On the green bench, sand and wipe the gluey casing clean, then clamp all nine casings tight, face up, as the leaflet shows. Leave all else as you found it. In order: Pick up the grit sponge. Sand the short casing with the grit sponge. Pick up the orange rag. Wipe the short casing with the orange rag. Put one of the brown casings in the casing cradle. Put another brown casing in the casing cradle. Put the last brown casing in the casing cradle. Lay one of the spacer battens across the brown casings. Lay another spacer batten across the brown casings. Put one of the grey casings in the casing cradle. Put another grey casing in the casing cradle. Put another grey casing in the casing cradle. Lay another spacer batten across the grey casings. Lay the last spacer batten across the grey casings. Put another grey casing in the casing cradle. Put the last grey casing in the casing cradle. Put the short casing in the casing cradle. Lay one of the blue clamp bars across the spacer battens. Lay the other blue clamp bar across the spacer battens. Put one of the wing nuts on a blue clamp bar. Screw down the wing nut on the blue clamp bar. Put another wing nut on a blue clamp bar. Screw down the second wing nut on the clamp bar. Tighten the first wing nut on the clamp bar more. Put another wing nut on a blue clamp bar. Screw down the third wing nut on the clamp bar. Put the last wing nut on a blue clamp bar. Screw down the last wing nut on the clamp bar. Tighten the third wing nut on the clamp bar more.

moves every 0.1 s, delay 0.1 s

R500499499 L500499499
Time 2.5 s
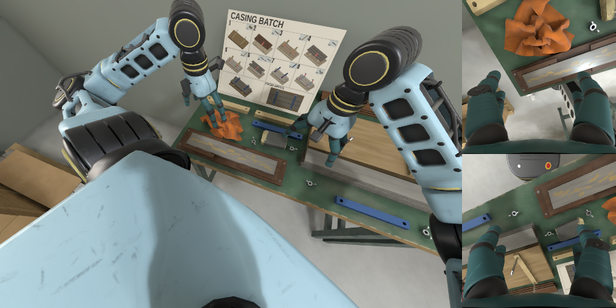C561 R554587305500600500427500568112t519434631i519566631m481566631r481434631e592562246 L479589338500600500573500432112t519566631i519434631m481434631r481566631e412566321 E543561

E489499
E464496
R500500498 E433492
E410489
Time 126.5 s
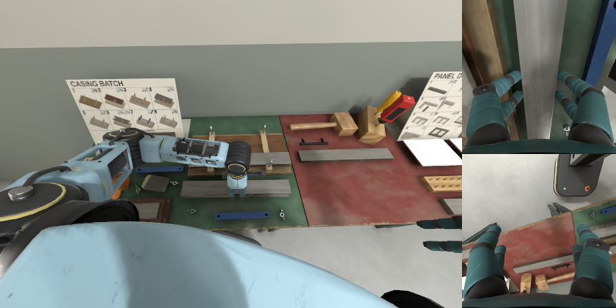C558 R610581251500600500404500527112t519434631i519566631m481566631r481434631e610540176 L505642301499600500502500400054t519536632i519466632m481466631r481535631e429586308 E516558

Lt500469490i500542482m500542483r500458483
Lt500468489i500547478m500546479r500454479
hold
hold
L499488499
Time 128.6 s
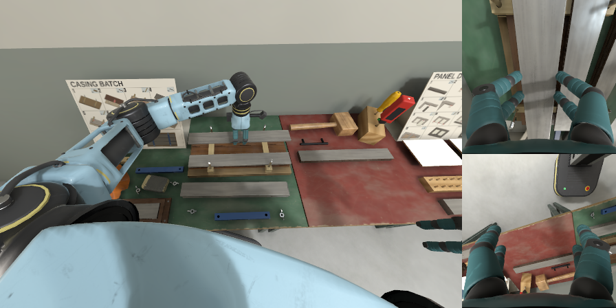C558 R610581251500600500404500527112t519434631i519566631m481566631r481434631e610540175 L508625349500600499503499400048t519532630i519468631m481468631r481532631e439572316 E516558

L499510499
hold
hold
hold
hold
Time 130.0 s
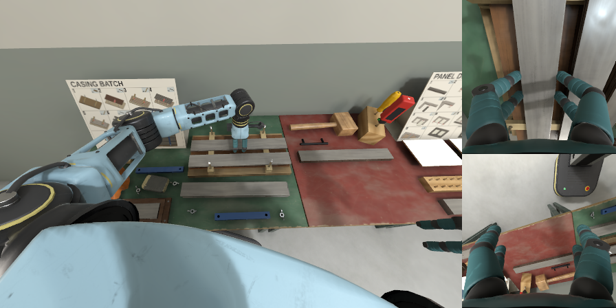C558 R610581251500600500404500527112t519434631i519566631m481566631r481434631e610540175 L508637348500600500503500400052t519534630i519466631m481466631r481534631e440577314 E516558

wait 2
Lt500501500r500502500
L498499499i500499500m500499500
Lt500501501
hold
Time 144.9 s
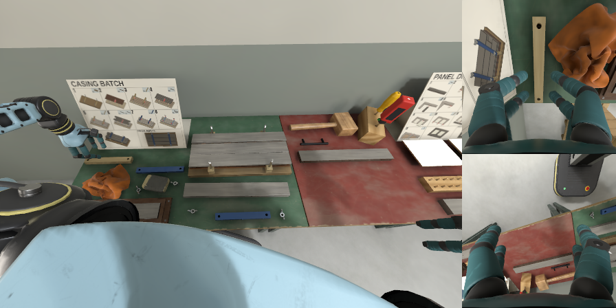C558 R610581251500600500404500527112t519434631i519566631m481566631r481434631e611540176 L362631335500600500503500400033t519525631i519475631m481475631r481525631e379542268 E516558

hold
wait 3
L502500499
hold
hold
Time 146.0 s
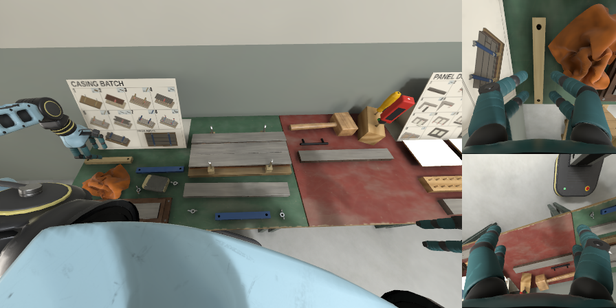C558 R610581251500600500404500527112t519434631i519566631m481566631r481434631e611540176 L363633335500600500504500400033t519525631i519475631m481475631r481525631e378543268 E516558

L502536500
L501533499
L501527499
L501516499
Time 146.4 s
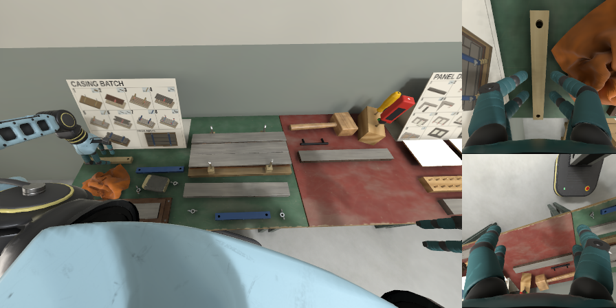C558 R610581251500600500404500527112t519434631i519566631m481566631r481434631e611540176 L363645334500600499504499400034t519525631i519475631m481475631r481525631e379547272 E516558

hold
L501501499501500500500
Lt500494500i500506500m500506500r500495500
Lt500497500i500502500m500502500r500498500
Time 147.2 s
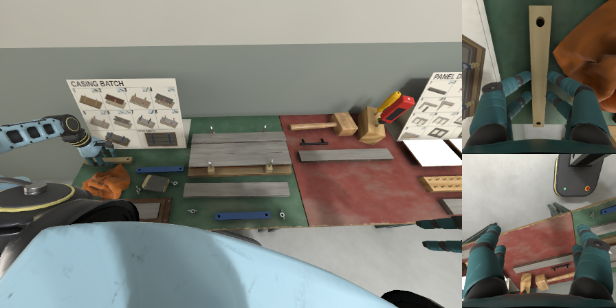C558 R610581251500600500404500527112t519434631i519566631m481566631r481434631e611540176 L363648334500600500504500400021t519519631i519481631m481481631r481519630e380549273 E516558

Lt500495497i500510496m500510496r500490496
Lt500489495i500519492m500519492r500482493
Lt500487494i500521491m500521491r500480491
hold
Lr500481492
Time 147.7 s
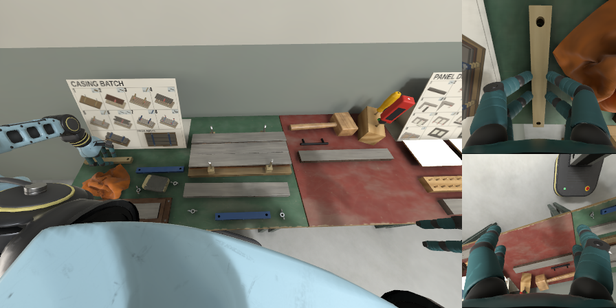C558 R610581251500600500404500527112t519434631i519566631m481566631r481434631e611540176 L363648334500600500504500400018t519518630i519483630m481483630r481517630e380549273 E516558

Lt500489496
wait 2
L500489499
L503478500500501500500
L514469501500505500500
L528467501500511500500
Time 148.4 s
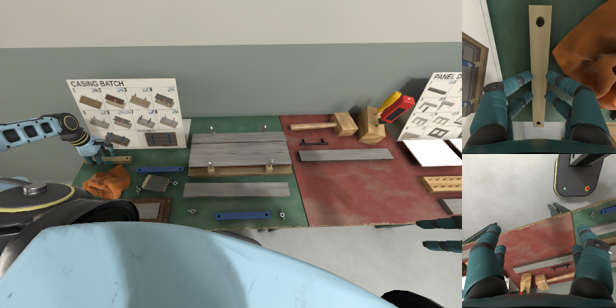C558 R610581251500600500404500527112t519434631i519566631m481566631r481434631e611540176 L364645334500600500504500400018t519518630i519483630m481483630r481517630e380548272 E516558

L541472502500517500500
L550479502500520500500
L554484503500522500500
L556487504500523500500
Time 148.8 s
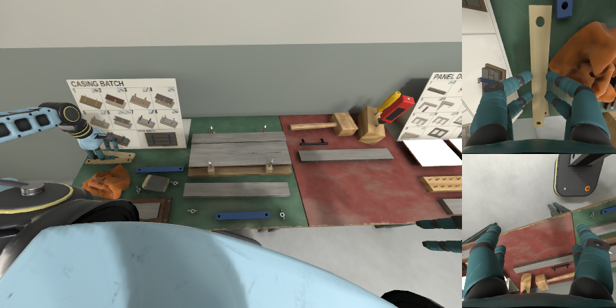C558 R610581251500600500404500527112t519434631i519566631m481566631r481434631e611540176 L375635335500600501487501401018t519517630i519483630m481483630r481517630e379543269 E516558

L556487503499523500500
L556488503499523499500
L556487503499523499500
L556487503500523499500
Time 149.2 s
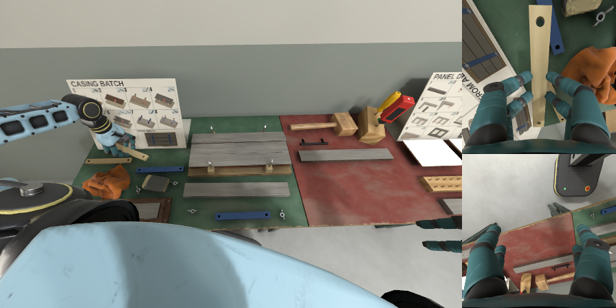C558 R610581251500600500404500527112t519434631i519566631m481566631r481434631e611540176 L395631337499600500461500408018t519517630i519483630m481483630r481517630e379543269 E516558

L556487503500522499500
L555487503500522500500
L555487503500522500500
L555488503500523500500
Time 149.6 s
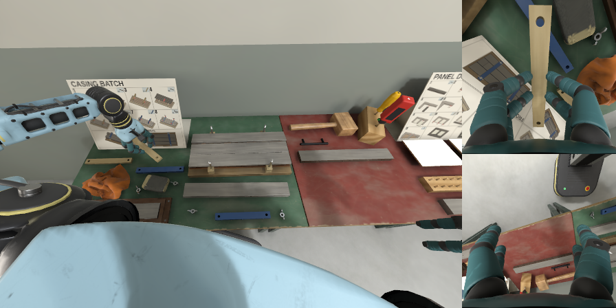C558 R610581251500600500404500527112t519434631i519566631m481566631r481434631e611540176 L414626338500600500437500422018t519517630i519483630m481483630r481517630e380547274 E516558

L555488503500523499500
L555488503500523499500
L555487503500522500500e518519531
L555487503500522500500e522518533
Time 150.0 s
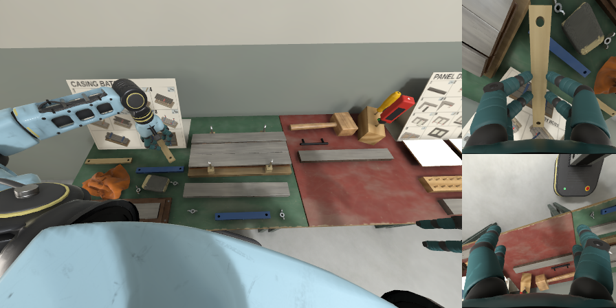C558 R610581251500600500404500527112t519434631i519566631m481566631r481434631e610540176 L433622340500600500418500442018t519517630i519483630m481483630r481517630e384554283 E516558

L555487503500522500500
L555489503499523500500
L555492503498523501500
L555495503498522502500
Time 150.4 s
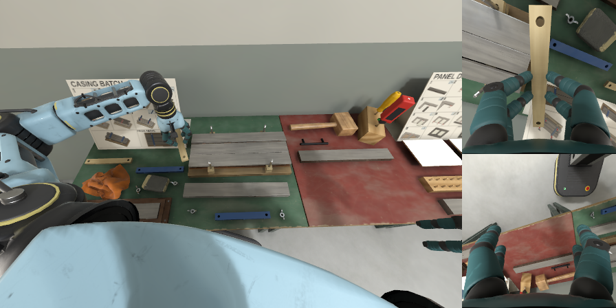C558 R610581251500600500404500527112t519434631i519566631m481566631r481434631e610540176 L452618341499600500406499466018t519517630i519483630m481483630r481517630e392561294 E516558

L554499503498520502500
L551504502498517502500
L541508502498512501500
L530511501
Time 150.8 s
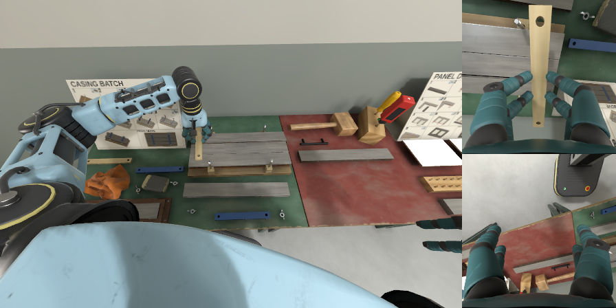C558 R610581251500600500404500527112t519434631i519566631m481566631r481434631e610540176 L471617342496600497401496490018t519517630i519483630m481483630r481517630e407567306 E516558

L517509500
hold
hold
hold
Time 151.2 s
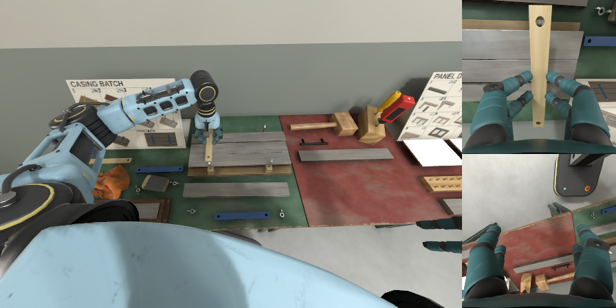C558 R610581251500600500404500527112t519434631i519566631m481566631r481434631e610540175 L479620343495600496400495496018t519517630i519483630m481483630r481517630e414570310 E516558

hold
hold
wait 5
L498500500
hold
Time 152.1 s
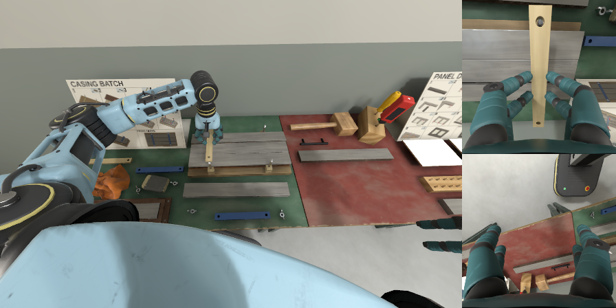C558 R610581251500600500404500527112t519434631i519566631m481566631r481434631e610540176 L479620343496600496400496496018t519517630i519483630m481483630r481517630e414570310 E516558

hold
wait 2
L499501497
L499503496501501500500
L499505496
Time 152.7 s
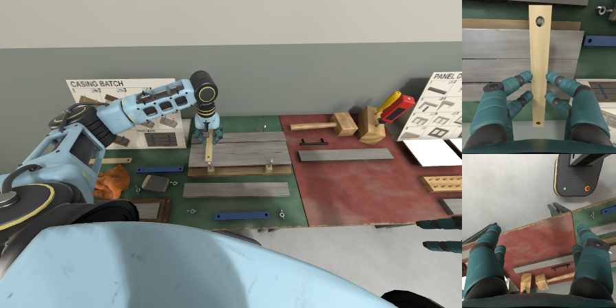C558 R610581251500600500404500527112t519434631i519566631m481566631r481434631e610540176 L479621343496600496400496496018t519517630i519483630m481483630r481517630e413570309 E516558

L499505497
L499506497
L499506498
L499506499
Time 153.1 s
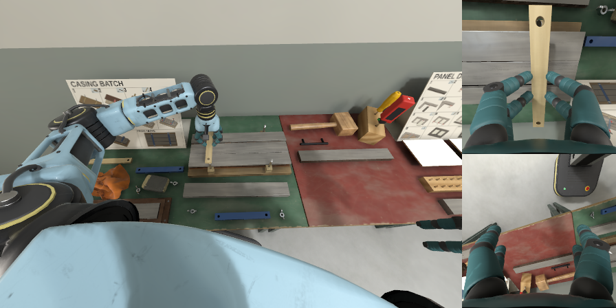C558 R610581251500600500404500527112t519434631i519566631m481566631r481434631e610540176 L479623342496600497400496497018t519517630i519483630m481483630r481517630e413570309 E516558

L500506500
L500506500
L500507500
L499507500
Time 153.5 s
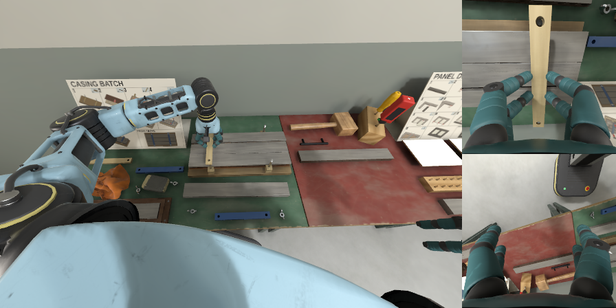C558 R610581251500600500404500527112t519434631i519566631m481566631r481434631e610540176 L479625342496600497400495497018t519517630i519483630m481483630r481517630e413571309 E516558

L499507500
L499506500t500490497i500520491m500520491
L499506500
hold
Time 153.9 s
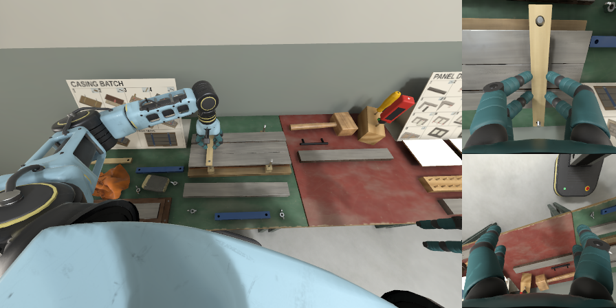C558 R610581251500600500404500527112t519434631i519566631m481566631r481434631e610540176 L479627342496600497400495497018t519518630i519483630m481483630r481517630e413572309 E516558

hold
L499501500
hold
hold
L499502499501500499500
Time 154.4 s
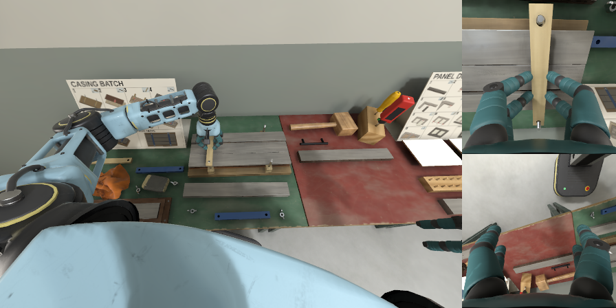C558 R610581251500600500404500527112t519434631i519566631m481566631r481434631e610540176 L479628342496600496400496497018t519518630i519483630m481483630r481518630e413573309 E516558

L499503499502500498500
L499504498503500497500
L498504498503500497500
L498506498
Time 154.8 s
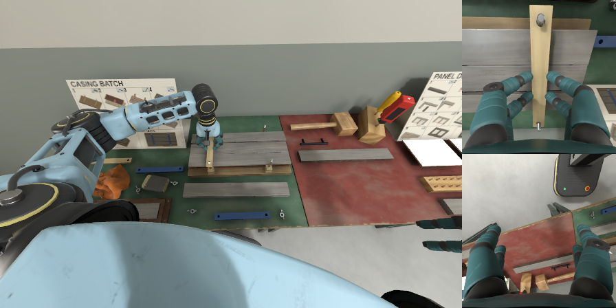C558 R610581251500600500404500527112t519434631i519566631m481566631r481434631e610540176 L479629342497600498400497497018t519518630i519484630m481483630r481518630e412573308 E516558

L499509498502500498500
L499511498
L499511499t500492497i500514494m500515494r500485494
Lt500497499i500505498m500505498r500495498
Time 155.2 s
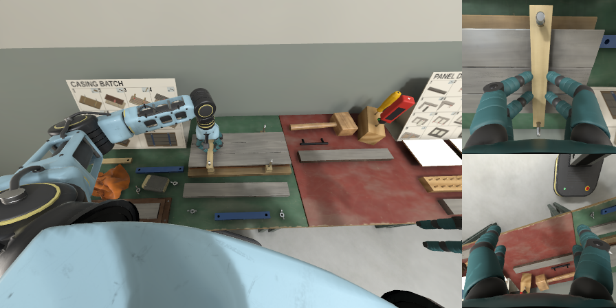C558 R610581251500600500404500527112t519434631i519566631m481566631r481434631e610540176 L479632341500600500400500496018t519518630i519484630m481483630r481518630e411574306 E516558

Lt500501500i500499500m500499500r500501500
Lt500503500i500497500m500497500r500503500
L499500499t500504500i500496500m500496500r500504500
hold
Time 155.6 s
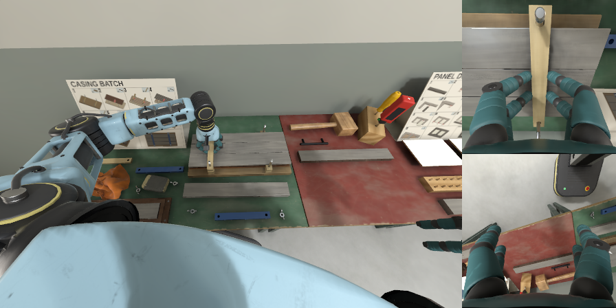C558 R610581251500600500404500527112t519434631i519566631m481566631r481434631e610540176 L479634341500600500400500496022t519520630i519481630m481481630r481520630e411574306 E516558

hold
Lt500502500
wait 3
L499489499
L496480499500499500500
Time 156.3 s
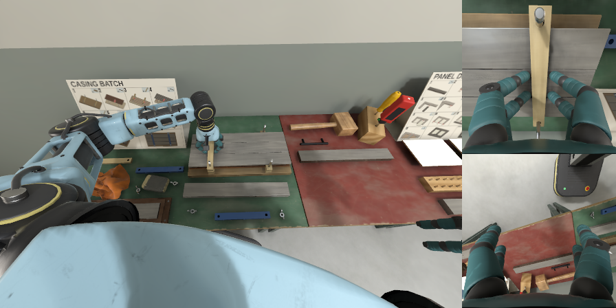C558 R610581251500600500404500527112t519434631i519566631m481566631r481434631e610540176 L479634341500600500400500496029t519523630i519478630m481478630r481523630e411574306 E516558

L484478499500494500500i500499500m500499500r500501500
L470484498499489500500t500501501i500498501m500498501r500501501
L455492497499483500500i500497501m500497501r500502501
L445498496499480500500
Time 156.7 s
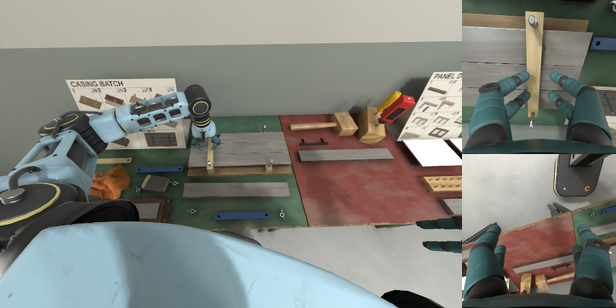C558 R610581251500600500404500527112t519434631i519566631m481566631r481434631e610540176 L474628341500600500400500491030t519524630i519478630m481478630r481523630e407571305 E516558

L440502496500478500500
L439503496500477500500
L439503496500476500500
L439503496500476500500
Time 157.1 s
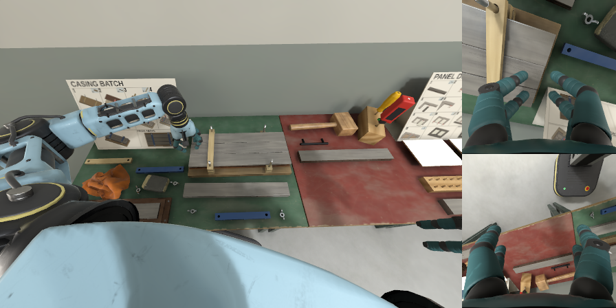C558 R610581251500600500404500527112t519434631i519566631m481566631r481434631e610540176 L455628340500600500406500466033t519525631i519476631m481476631r481524631e394566295 E516558

L439503496499477501500
L438503496499477501500
L438502496500477501500
L439502496500477500500
